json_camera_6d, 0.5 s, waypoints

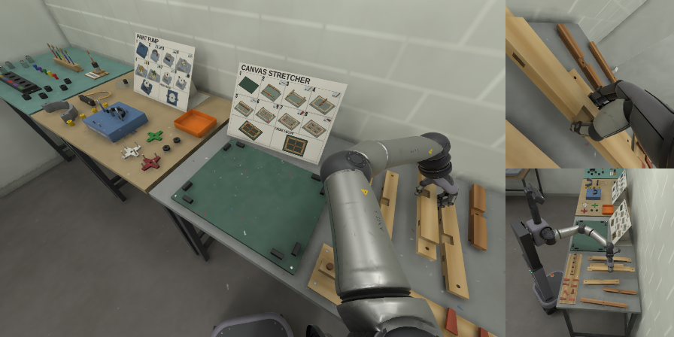R 535 84 608, 0 65 76, 89 34 -29, 34, tips 14 15 105, 18 61 105, 3 61 105, -10 61 102. Base. Head -8 49. Camera 584, 0 -65 -76
{"arm": {"position": [0.535, 0.084, 0.608], "rotation": [0.452, -0.677, 0.581, 0.892, 0.345, -0.292], "gripper": 0.034, "thumb": [0.014, 0.015, 0.105], "index": [0.018, 0.061, 0.105], "middle": [0.003, 0.061, 0.105], "ring": [-0.010, 0.061, 0.102]}, "base": [0.000, 0.000, 0.000], "head": [-0.144, 0.859]}

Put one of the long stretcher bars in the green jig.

{"arm": {"position": [0.534, 0.080, 0.603], "rotation": [0.452, -0.679, 0.579, 0.892, 0.341, -0.296], "gripper": 0.019, "thumb": [0.014, 0.054, 0.089], "index": [0.017, 0.037, 0.097], "middle": [0.003, 0.049, 0.101], "ring": [-0.010, 0.054, 0.100]}, "base": [0.000, 0.000, 0.000], "head": [-0.144, 0.859]}
